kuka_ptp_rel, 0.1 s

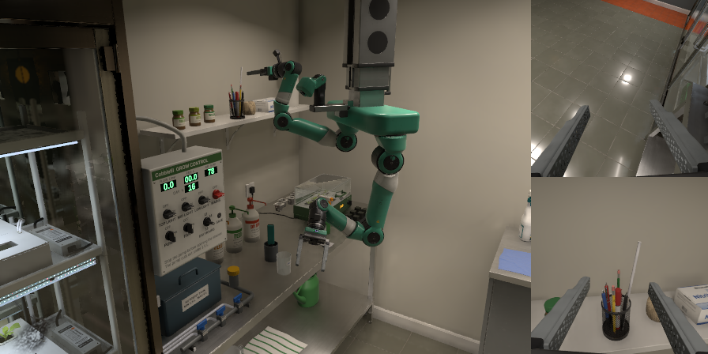R joints 16 102 98 136 110 -10, 364 -465 1801, 55 -83 -9, -83 -55 -7, 78. L joints -12 2 125 129 102 65, 338 315 1163, 37 70 -61, 93 -32 20, 80. Torso joints 501. Base. Camera 745 1535 1869, -20 -94 -28, -98 21 -3

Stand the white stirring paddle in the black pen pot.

R: PTP_REL {A1 -0.07, A2 0.02, A3 0.11, A4 -0.11, A5 0.07, A6 -0.12}
R: GRIP(79.9)
